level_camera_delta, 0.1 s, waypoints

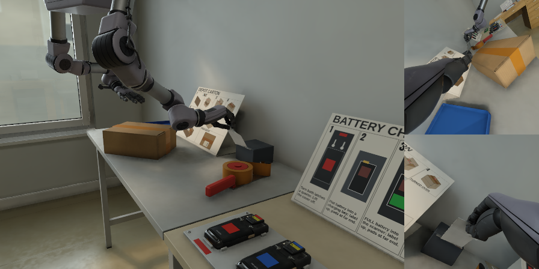R 106 263 1100, 65 67 35, 59 -74 32, 0, tips 15 39 123, 21 50 125, 5 52 125, -11 48 121, -28 49 110. L -398 280 1530, 22 96 -16, -78 28 56, 30, tips 56 -104 75, 30 -143 98, 5 -153 102, -20 -144 97, -44 -122 85. Base. Camera 434, 0 26 96, 100 -1 0

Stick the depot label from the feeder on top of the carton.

R499422551517482466500t501510497i499492497m500496499r500500500l500499500 L482515476500500500501t500500500i500498498m500500500r500500500l500500500
